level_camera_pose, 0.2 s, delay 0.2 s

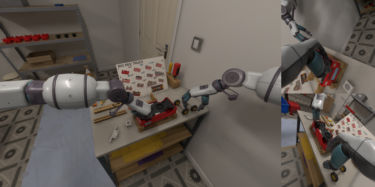R 310 503 460, 0 100 0, -90 0 44, 48, tips 21 24 153, 34 92 154, 9 92 155. L 10 543 414, 3 96 26, -99 -1 13, 0, tips 24 -46 134, 27 -69 136, 9 -55 82. Base. Camera 662, 0 66 76, 100 0 0
R578626365500600500410500544048t500500500i500500500m500500500 L502636354503596526401499513000t500500500i500500500m500500500 B500500500

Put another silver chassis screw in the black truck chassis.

R577625365500600500410500544048t500501500 L502638354503596527401499514000t501496498i500503498m500500501
